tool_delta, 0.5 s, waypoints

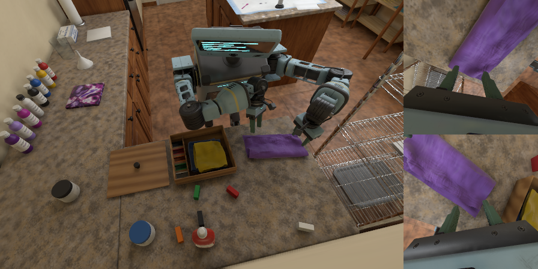R 225 762 567, 7 91 -41, -64 -27 -72, 54. L 411 756 493, 1 100 5, -42 -4 91, 54. Base. Camera 1763, -4 82 57, 100 5 0

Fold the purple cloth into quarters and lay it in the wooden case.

R533479504497501548500 L542490502493495437500 B500500500
